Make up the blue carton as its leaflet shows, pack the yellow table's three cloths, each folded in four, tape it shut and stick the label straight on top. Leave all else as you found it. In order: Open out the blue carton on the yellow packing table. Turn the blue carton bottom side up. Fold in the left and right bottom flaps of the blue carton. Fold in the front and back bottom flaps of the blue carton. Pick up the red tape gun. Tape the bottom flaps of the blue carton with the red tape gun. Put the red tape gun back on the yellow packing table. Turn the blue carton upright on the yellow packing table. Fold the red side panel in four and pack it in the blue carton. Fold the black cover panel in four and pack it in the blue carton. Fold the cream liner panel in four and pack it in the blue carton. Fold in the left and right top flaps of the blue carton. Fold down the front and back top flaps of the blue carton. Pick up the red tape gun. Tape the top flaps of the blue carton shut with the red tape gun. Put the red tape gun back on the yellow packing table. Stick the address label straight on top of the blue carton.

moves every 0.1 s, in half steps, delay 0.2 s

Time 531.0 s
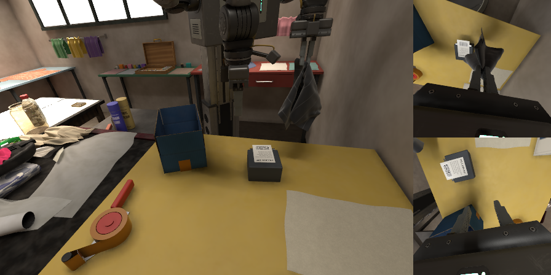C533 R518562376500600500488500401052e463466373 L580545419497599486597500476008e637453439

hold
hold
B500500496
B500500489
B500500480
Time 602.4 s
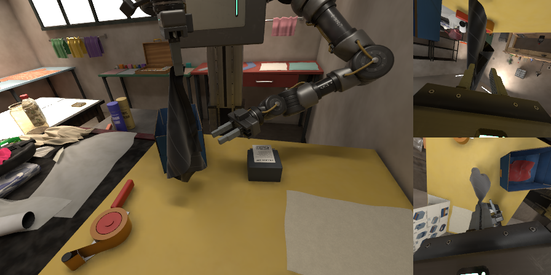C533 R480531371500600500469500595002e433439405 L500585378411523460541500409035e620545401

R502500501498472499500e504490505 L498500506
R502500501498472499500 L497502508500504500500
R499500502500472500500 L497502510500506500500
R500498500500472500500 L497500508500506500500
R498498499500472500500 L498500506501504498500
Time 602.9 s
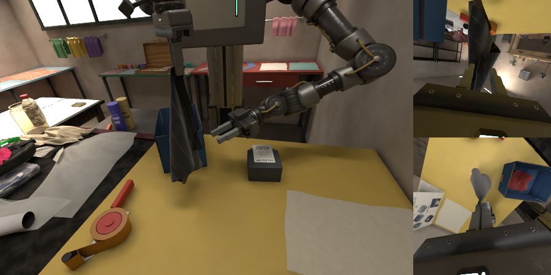C533 R481531371500600500446500584002e434437406 L499586380409523464537500407035e620544400

R500500500500472500500 L498502506501504498500
R500500500500472500500 L498500506500506500500
R500500500500470500500 L498500506500506500500
R500500500500472500500 L498500506
R500500503500484500500 L498500503500502500500
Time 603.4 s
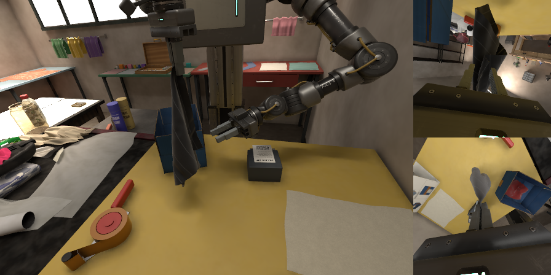C533 R480531371500600500427500568002e435436406 L499586381408524469532500405035e620543399

R499500502500494500500
hold
hold
hold
hold
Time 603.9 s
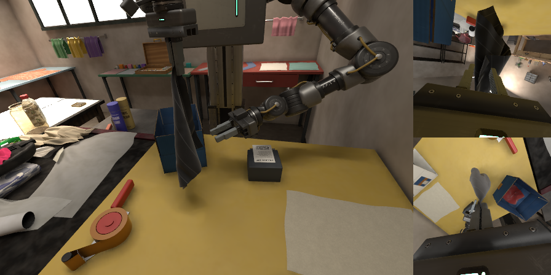C533 R480531371500600500420500561002e435436407 L498586382408524470531500405035e620543399

hold
hold
hold
hold
hold
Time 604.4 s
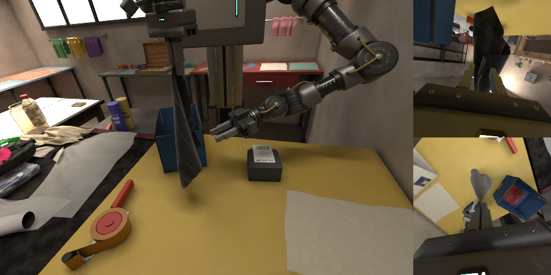C533 R480531371500600500420500561002e435436407 L498586382408524470531500405035e620543399

hold
hold
hold
hold
hold
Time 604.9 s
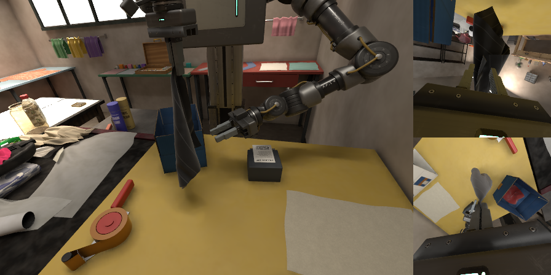C533 R480531371500600500420500561002e435436407 L498586382408524470531500405035e620543399

hold
hold
hold
hold
hold
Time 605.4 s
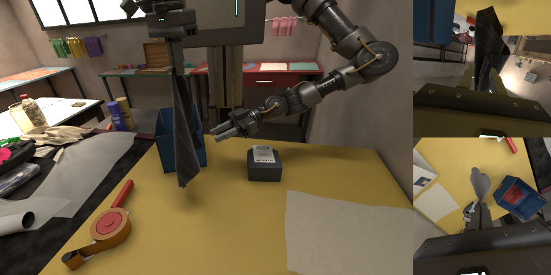C533 R480531371500600500420500561002e435436407 L498586382408524470531500405035e620543399

hold
hold
hold
hold
hold
hold
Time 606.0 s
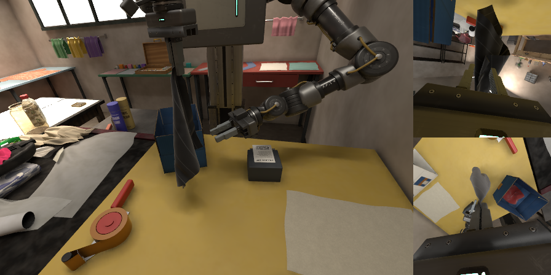C533 R480531371500600500420500561002e435436407 L498586382408524470531500405035e620543399

hold
hold
hold
hold
hold
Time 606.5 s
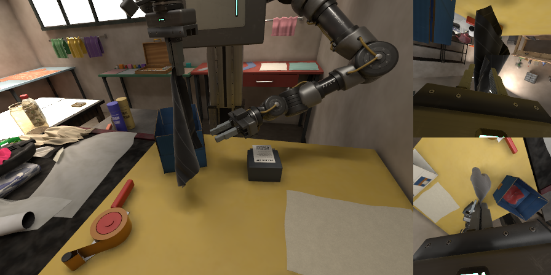C533 R480531371500600500420500561002e435436407 L498586382408524470531500405035e620543399

hold
hold
hold
hold
hold
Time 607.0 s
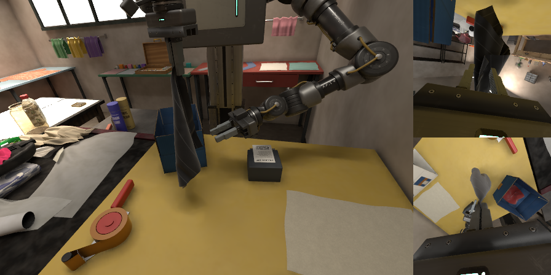C533 R480531371500600500420500561002e435436407 L498586382408524470531500405035e620543399

hold
L489500492
L477500481
L470500473
R500500500 L470502473
L466504478
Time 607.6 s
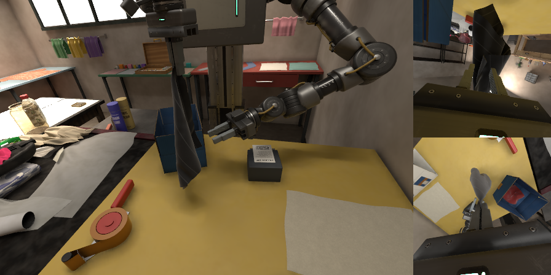C533 R480531371500600500420500561002e435436407 L495586379408524470531500405035e616543397

L460506484
L459508485
L460508486
L474504491e472500487
L490502497e487496491
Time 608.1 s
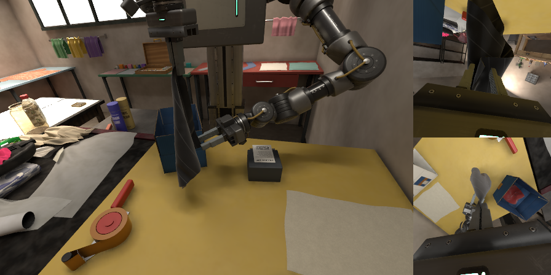C533 R481531371500600500420500561002e435436407 L485588374408524470531500405035e607546394

Le498498496
hold
hold
hold
L500500500500500500466
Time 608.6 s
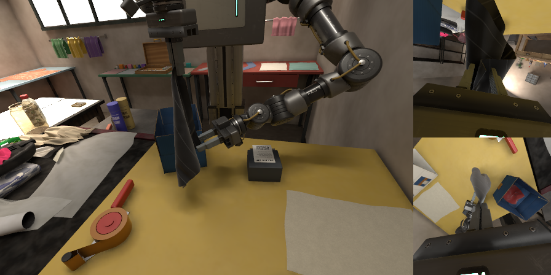C533 R481531371500600500420500561002e435436407 L484588373408524470531500405035e605545393

hold
hold
hold
hold
hold
hold
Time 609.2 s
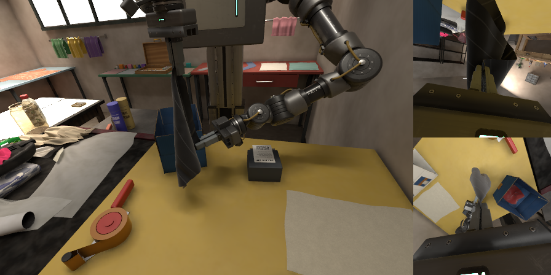C533 R481531371500600500420500561002e435436407 L484588373408524470531500405002e606545393

hold
hold
hold
hold
hold
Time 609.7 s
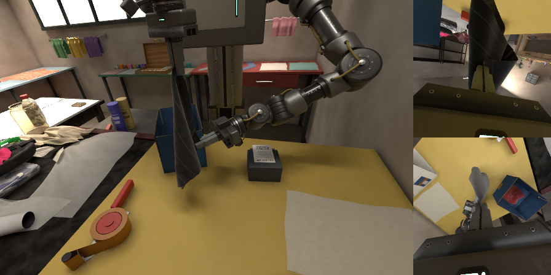C533 R480531371500600500420500561002e435436407 L484588373408524470531500405002e606545393

hold
hold
hold
hold
hold
hold
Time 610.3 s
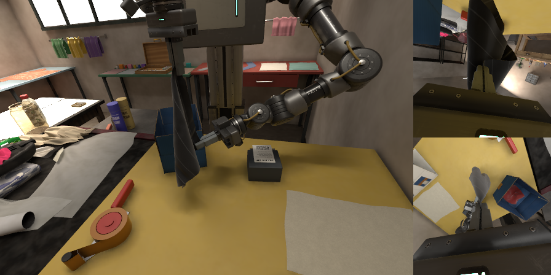C533 R481531371500600500420500561002e435436407 L484588373408524470531500405002e606545393

hold
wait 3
R500500497500504500500 L518490498501502496500
R497500493500508500500 L535482496502506494500
R497500493500512500500 L546478494502508494500
R497500493500512500500 L546480494502508494500
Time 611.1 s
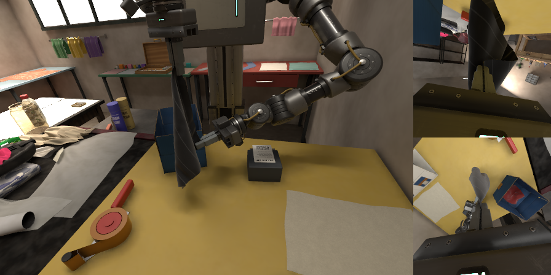C533 R480531370500600500422500562002e435436406 L486587373408525471530500405002e609542392

R497500493500512500500 L546478494503506492500
R497502493500512500500 L543478494503506492500
R497502493500512500500 L543478494501506491500
R497502490500512500500 L543476491500506493500
R499502487500512500500 L539474486501508491500
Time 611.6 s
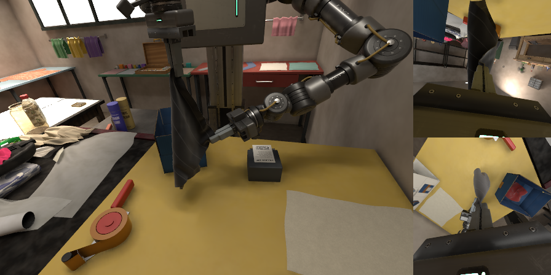C533 R480532368500600500430500571002e435438406 L499581371408533477524500403002e620532390

R499504484499512502500 L536474484503508490500
R497504483499512502500 L531472481502508487500
R496506482500512500500e510504497 L531470478502506487500
R497506480500514500500 L529468477502506487500
R498506482500512500500 L531468478502508487500
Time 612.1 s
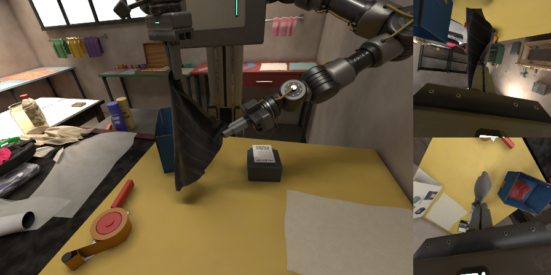C533 R479533365500600500437500577002e436439404 L508575368410540482519500402002e627519388

R500506483500512500500 L531468478502508487500
R498506482498512499500 L531470478502508487500
R498506482498514499500 L531470478502506487500e511444491
R496506482500514500500 L531470478502506487500
R496506482500512500500 L529470477502508487500
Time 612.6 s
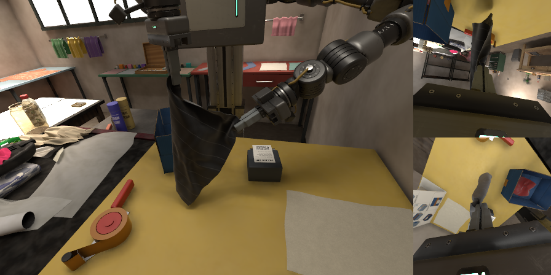C533 R479534360500600500446500584002e438442403 L516567362415551488513500401002e632506386

R498508479500512500500 L529470474502508487500
R500510476499514502500 L528470468500508486500
R500514473499514502500 L524474466502506484500
R501516468500514500500 L523474465502506484500
R499518467500514500500 L521474464500508483500
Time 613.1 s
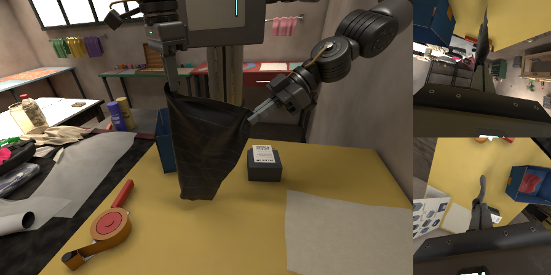C533 R479536354500600500456500590002e442446401 L523559355421561494507500400002e632494384

R499518467500516500500 L521474461500508483500
R499518467498516499500 L521474461500508483500
R499516467498514499500 L521474461499508484500
R498518469499514502500 L522474462499506484500
R499516467499514502500 L522476462500506483500
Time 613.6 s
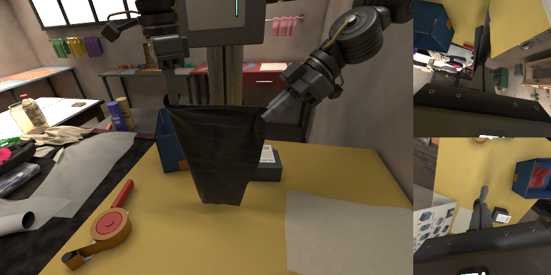C533 R479541346500600500468500595002e447453398 L529552345430571499501500400002e627484380

R499516470499514502500 L523476465502506484500
R497510480499510502500 L515484476
L507494490501502496500
R493500500
L503498502
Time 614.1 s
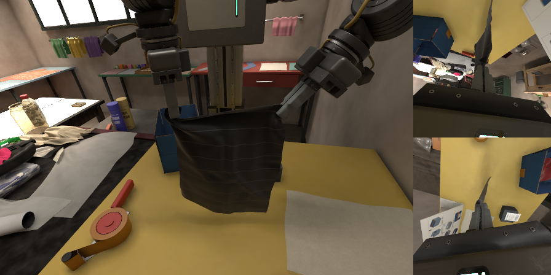C533 R479545339501600500477500597002e453458396 L533547337438579503497501400002e622478377

hold
hold
hold
hold
R494500501
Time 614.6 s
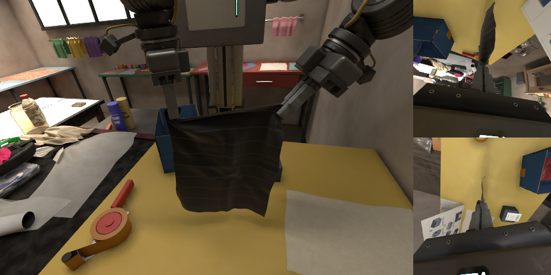C533 R479545339501600500478501597002e453458396 L533547337439579503496500400002e622478377

hold
hold
hold
hold
hold
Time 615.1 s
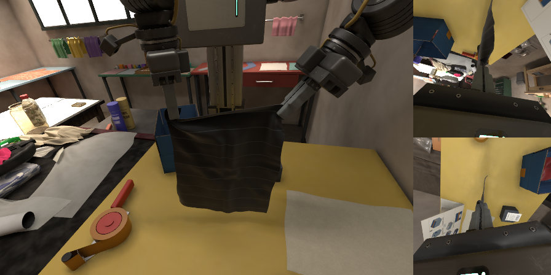C533 R479545339501600500478501597002e453459396 L533547337439579503496500400002e622478377

hold
hold
hold
hold
hold
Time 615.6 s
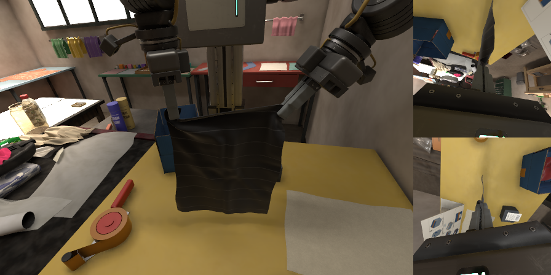C533 R479545339501600500478501597002e453459396 L533547337439579503496500400002e622478377

hold
hold
hold
hold
hold
